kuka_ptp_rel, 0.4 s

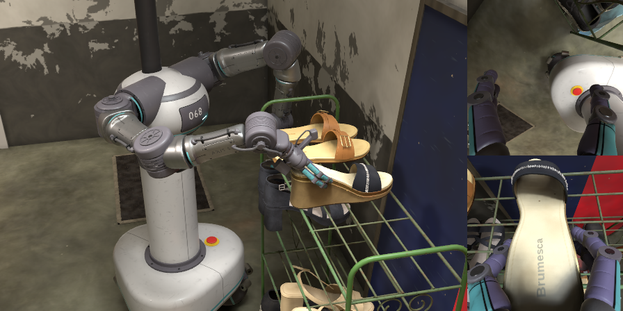R joints 91 29 110 58 -84 -63 68, 525 -107 754, 49 55 -68, 74 -67 0, 52, tips 0 -34 95, 8 29 97, -8 29 97. L joints 118 7 -11 129 -31 13 110, 220 240 488, 0 0 -100, 0 -100 0, 83, tips 0 50 96, 8 -49 97, -8 -49 97. Torso joints 11. Camera 980 -1048 1371, -51 71 -48, 82 57 -3

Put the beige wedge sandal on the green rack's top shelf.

R: PTP_REL {A1 5.14, A2 7.47, A3 0.39, A4 7.47, A5 3.19, A6 -5.59, A7 2.97}
R: GRIP(75.9)
R: SET_thumb({thumb_x 0.0, thumb_y -8.6, thumb_z 1.1})
R: SET_index({index_x 0.0, index_y 9.0, index_z 0.3})
R: SET_middle({middle_x 0.0, middle_y 9.0, middle_z 0.3})
